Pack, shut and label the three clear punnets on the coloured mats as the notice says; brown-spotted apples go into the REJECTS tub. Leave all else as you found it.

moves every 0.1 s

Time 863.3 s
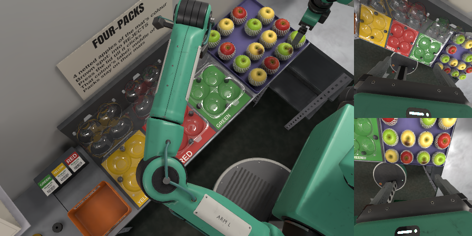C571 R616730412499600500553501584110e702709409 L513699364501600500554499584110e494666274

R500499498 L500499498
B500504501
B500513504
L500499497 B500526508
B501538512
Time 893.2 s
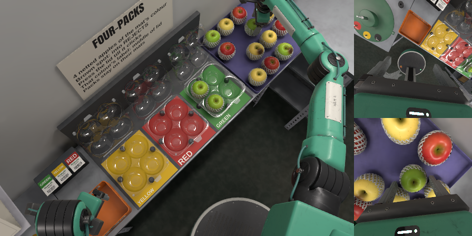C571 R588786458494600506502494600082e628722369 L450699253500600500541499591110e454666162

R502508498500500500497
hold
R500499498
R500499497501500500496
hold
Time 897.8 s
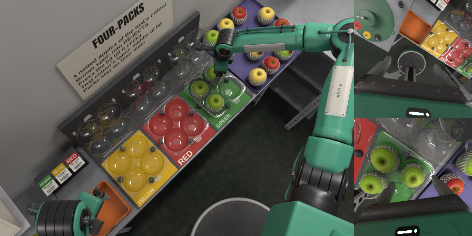C571 R542776397492600501503499600094e625680369 L450699253500600500541499591110e454666162

R529477530503503501500e514482491
R529489541504503502500e513498495
R519498546504503502500e505513502
R504501546504504502500e496525508
R493501545504504502500e486526511
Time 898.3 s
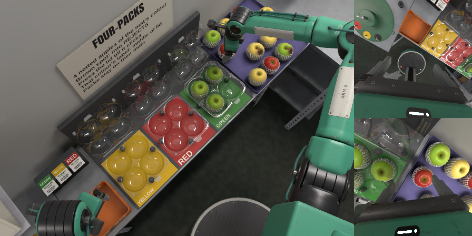C571 R550773420488599508509493599094e629680367 L451699253500600500541500591110e454666162

R488501539504503502500e477514510
R487500534504502502500e466495508
R485499530504502502500e459486506
R484498528504502502500e459491506
R486499525503502501500e465499505
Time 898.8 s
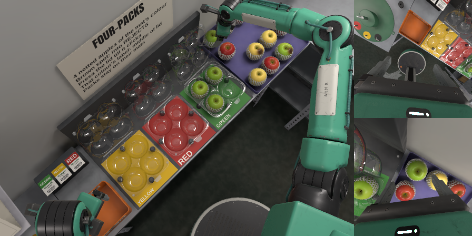C571 R543774438486598514514488598094e614680371 L450699253500600500541499591110e454666162

R491499517502501501500e477503504
hold
hold
R501498497
hold
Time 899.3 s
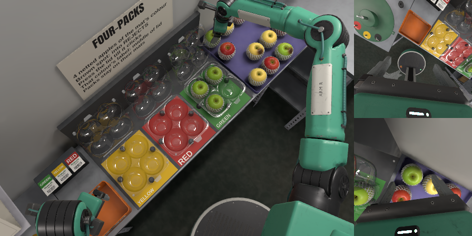C571 R542774442485598515515487598094e609680372 L451699253500600500541499591110e454666162

R501500498503500500500
R502502499507500500500
R503504500512499500500
R503505500515499500496
R502512499512499500500
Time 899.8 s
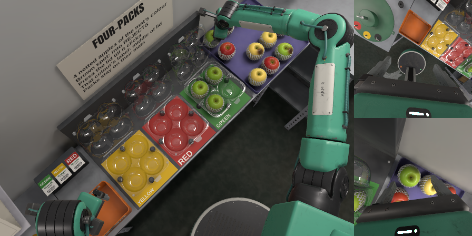C571 R542777442485594532514470594090e611677371 L450699253500600500541499591110e454666162

R501523498505499500496
R500527498
R500523499500500500496
R500513498
R501504498500500500497
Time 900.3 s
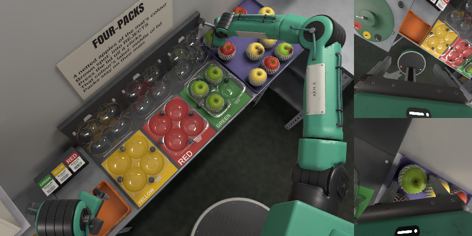C571 R542789442486593534514468594079e606681372 L450699253500600500541500591110e454666162

R501498498e494499500
R501497498500500500496
hold
R501499498500500500496
hold
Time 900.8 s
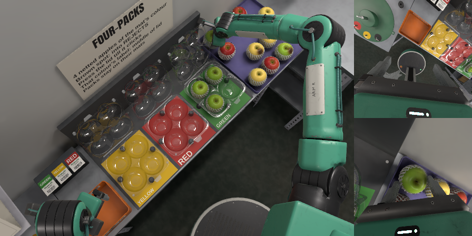C571 R542788442486593534514468594073e605680372 L450699253500600500541499591110e454666162

R501499499500500500496
hold
R501498499
R502490499
R502477498
R503462495
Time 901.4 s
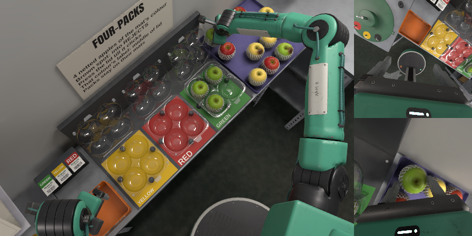C571 R543783442486593533514469594072e607679372 L450699253500600500541500591110e454666162

R505451490501501500500
R511454478498500500500e526478489
R518463465495499499500e529478487
R523479456492498498500e528481487
R524491451491498497500
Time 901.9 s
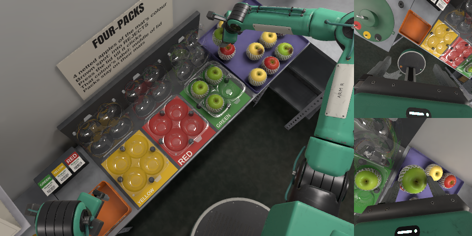C571 R550766427486596526511476596072e623667365 L450699253500600500541499591110e454666162

R521498447491498497500
R517500446492497497500
R512499443491497497500e507481488
R508499443491498497500e503483490
R503501442491498498500e501488493
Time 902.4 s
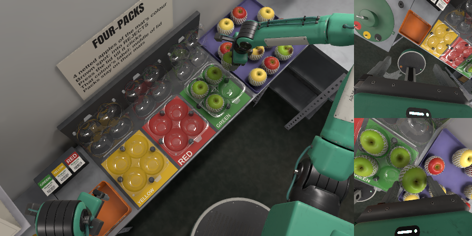C571 R556766398491599511505490599072e630657358 L450699253501600500541499591110e454666162

R500504443491497498500e500493496
R499514451492497498500e495502503
R499527461494498498500e491510509
R499533477e489518513
R500532489e490520513
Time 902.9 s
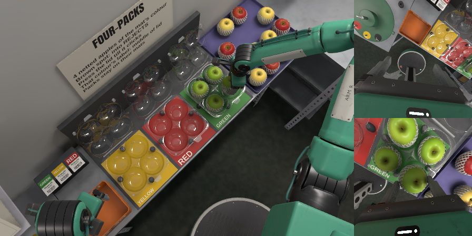C571 R556777379493600500502500600072e627658360 L450700253500600500541500591110e454666162

R500525497e493519512
R501520498e495517510
R501511498e497512506
Re499506503
R500499498
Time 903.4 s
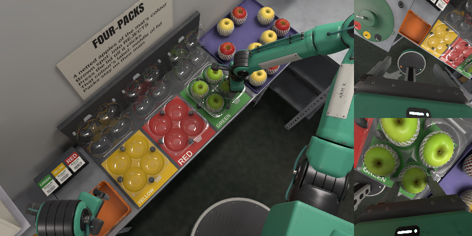C571 R556785379493600501502500600072e625664363 L450699253500600500541499591110e454666162

hold
hold
hold
R500499498500500500522
hold
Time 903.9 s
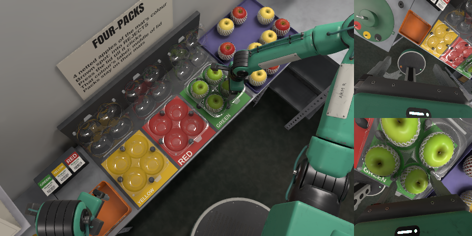C571 R556785379493600500502500600094e625664364 L450699253500600500541499591110e454666162

hold
hold
R501498499
R501490499
R502478499
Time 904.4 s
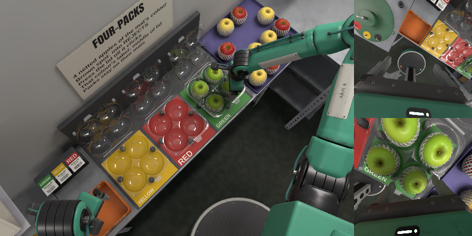C571 R556783379493600500502500600094e625664363 L450699253500600500541500591110e454666162

R510470504
R522467511501500500500
R535477518
R543490522501500500500e518489485
R546499525502500500500e516494489
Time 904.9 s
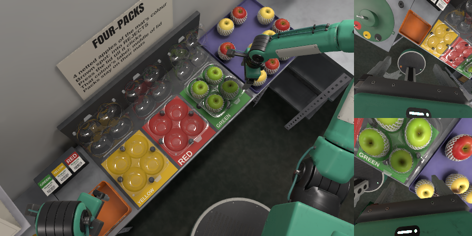C571 R571773388493600502502498600094e634654354 L451699253500600500541499591110e454666162

R546501526e516497491
R546500525502500499500
R546500524
R546500524502501499500
R545500524502501499500
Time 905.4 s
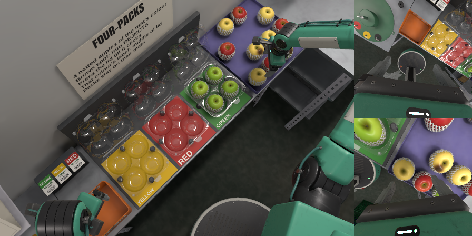C571 R594774402493600505502495600094e644654350 L450699253500600500541499591110e454666162

R538500520
R528500514501500499500
R516500507
R506499502
hold
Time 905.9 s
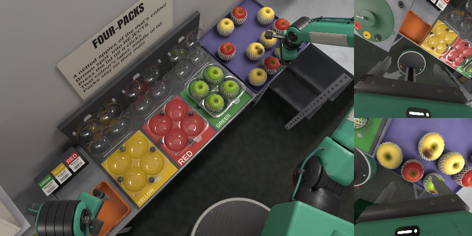C571 R604774408494600506502494600094e648656348 L450699253500600500541499591110e454666162

hold
R497507500501500500496
R493517501e491511512
R494524501e490515515
R498524500500500500496e493516513
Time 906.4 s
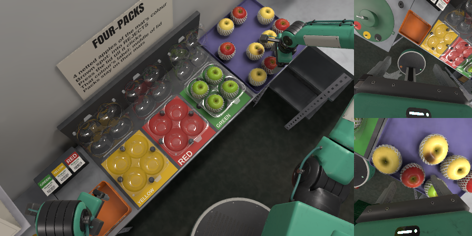C571 R601782409494600506502494600086e646659352 L450699253500600500541499591110e454666162

R500521499e495515511
R501517498500500500496e496513509
R501509499e497508506
R501503499500500500497
hold
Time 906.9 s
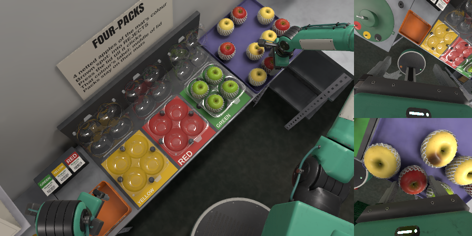C571 R601788409494600506502494600079e644664355 L450699253500600500541499591110e454666162

R501498499500500500496
hold
R500498498501500500496
hold
R500496499
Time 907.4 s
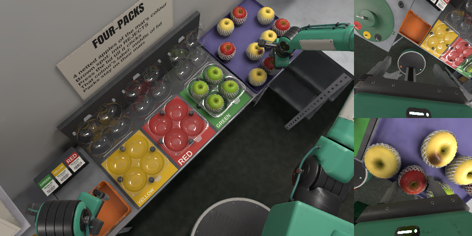C571 R601788409494600507502493600075e644663355 L450699253500600500541499591110e454666162

R501484499
R499469498
R493455494
R484451489
R470460482499500501500e494478489
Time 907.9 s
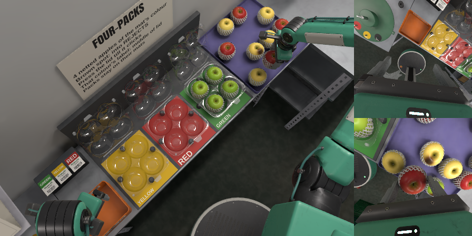C571 R597770406494600507502493600075e646654348 L450699253500600500541499591110e454666162

R458475476
R451488473
R450495472
R449499471499500501500e476500513
R449499470e474502514
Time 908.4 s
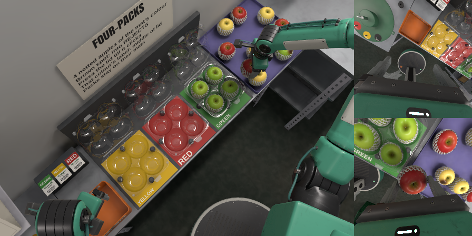C571 R571766392494600505502495600075e636649350 L450699253500600500541500591110e454666162

R449499470e473504515
R449499470499499501500e472506515
R448499471e469507516
R448499471e466507515
R449498470e462505513
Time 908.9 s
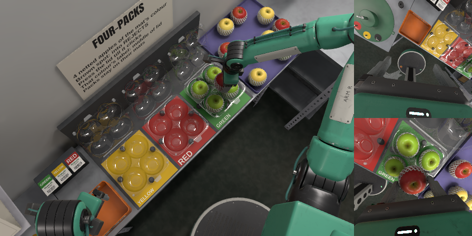C571 R545766377494600504502496600075e620650357 L450699253500600500541500591110e454666162

R448498469499500501500e456502510
R448498470e451499507
R448498470e448498503
R448498470e446497499
R448498470499499502500e450504500
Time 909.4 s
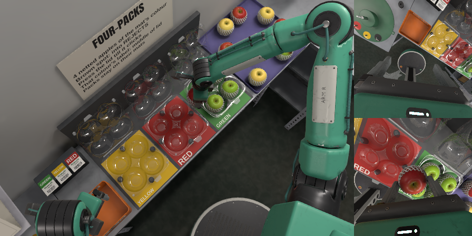C571 R518766361494600503502497600075e595649359 L450699253500600500541500591110e454666162

R448498470e455511502
R449499470499500501500e458517503
R449500470499500501500e458520502
R449502470e455519499
R455512473e453518495
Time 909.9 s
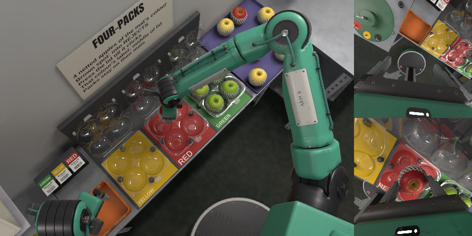C571 R492767346494600501502499600075e572656360 L450699253500600500541500591110e454666162

R462523478e456525497
R478531487499499501500e468528500
R493532496e480523502
R501528501500500501500e486517501
R502520501
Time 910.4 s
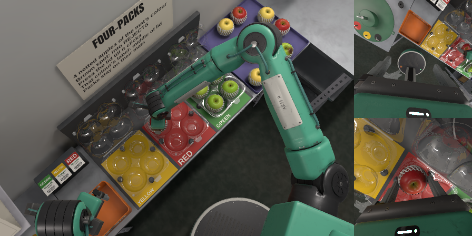C571 R484783342493600500502500600075e558667359 L450699253500600500541499591110e454666162

R501511500
hold
hold
R501498499
R501498499500500500520
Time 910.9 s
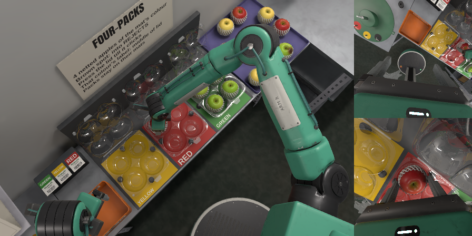C571 R484785342493600500502500600076e556668359 L450699253500600500541499591110e454666162

hold
R501499499
hold
R501497499
R501485499
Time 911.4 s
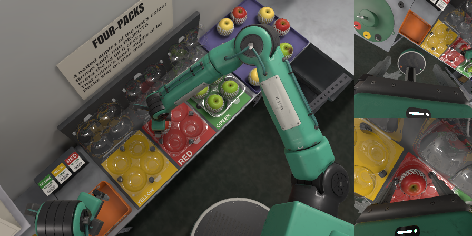C571 R484784342493600500502500600095e556668359 L450699253500600500541499591110e454666162

R504473501
R515469511
R528472521
R538483530
R542494534501500500500
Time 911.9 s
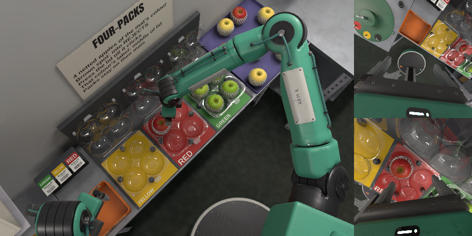C571 R496772352493600500502500600095e573663363 L450699253500600501541499591110e454666162

R544500536
R542500535
R543500534501501499500
R544499534
R544499535501500499500
